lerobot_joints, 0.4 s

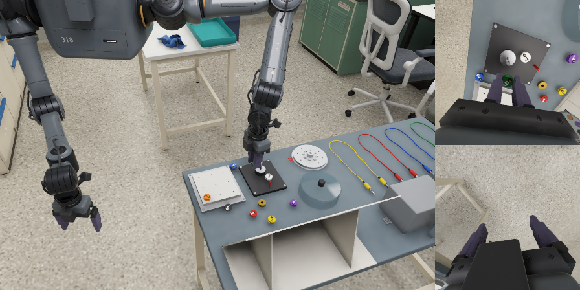R joints 15 -8 -31 79 11 -95 21, 463 -2 857, 0 0 -100, 0 -100 0, 94. L joints 47 102 -95 115 -42 -11 38, 195 535 907, 0 1 -100, 87 49 0, 24. Torso joints 537. Base. Camera 1034 444 1717, -75 -4 -66, -6 100 1
{"right_j1.pos": 14.6, "right_j2.pos": -8.0, "right_j3.pos": -31.5, "right_j4.pos": 78.7, "right_j5.pos": 11.1, "right_j6.pos": -95.3, "right_j7.pos": 21.3, "right_grip.pos": 100, "left_j1.pos": 46.8, "left_j2.pos": 101.8, "left_j3.pos": -95.5, "left_j4.pos": 115.3, "left_j5.pos": -42.5, "left_j6.pos": -11.3, "left_j7.pos": 37.9, "left_grip.pos": 25, "t1.pos": 536.8, "forward.pos": 0.0, "left.pos": 0.0, "turn_left.pos": 0.0}

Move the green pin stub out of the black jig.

{"right_j1.pos": 14.7, "right_j2.pos": -7.9, "right_j3.pos": -31.5, "right_j4.pos": 78.8, "right_j5.pos": 11.1, "right_j6.pos": -95.4, "right_j7.pos": 21.3, "right_grip.pos": 100, "left_j1.pos": 46.3, "left_j2.pos": 109.8, "left_j3.pos": -101.0, "left_j4.pos": 114.1, "left_j5.pos": -36.4, "left_j6.pos": -6.2, "left_j7.pos": 29.3, "left_grip.pos": 0, "t1.pos": 536.1, "forward.pos": -0.1, "left.pos": 0.0, "turn_left.pos": 0.0}
